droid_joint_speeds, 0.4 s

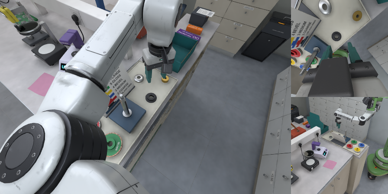R joints -67 78 81 84 -77 -98 -44, 814 206 157, 0 0 -100, 47 -88 0, 52. Torso joints 536. Base. Head 8 60. Camera 508 205 520, 49 7 -87, 14 -99 0

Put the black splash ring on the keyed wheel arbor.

[-0.10, -0.27, 0.12, -0.07, 0.26, 0.18, -0.70, 0.45, -0.002, 0.000, 0.000, 0.000, 0.00, 0.00]
